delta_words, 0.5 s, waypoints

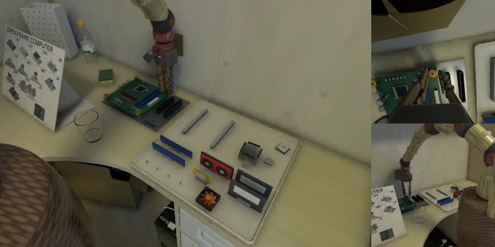R -81 547 817, 0 100 0, 72 0 -69, 28. Base. Camera 1379, 0 68 73, 100 0 0

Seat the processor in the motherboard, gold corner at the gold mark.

R right 57 up 40 near 42 ccw 9 open 14 B500500500
